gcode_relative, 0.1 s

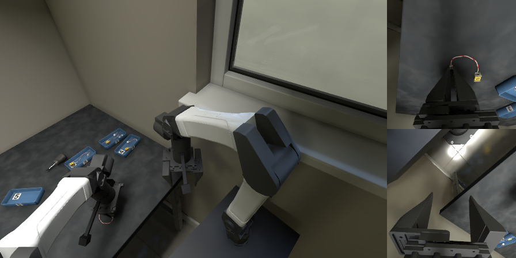R 271 -271 932, 0 0 -100, 66 75 0, 75. L 410 -53 813, 13 -14 -98, 73 68 0, 7. Camera 12 -58 1510, 51 -51 -70, -71 -71 0

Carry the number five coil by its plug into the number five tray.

T2 G91 G1 X-0.1 Y0.6 Z3.1 A0.1 B0.1 C0.0 S3.0
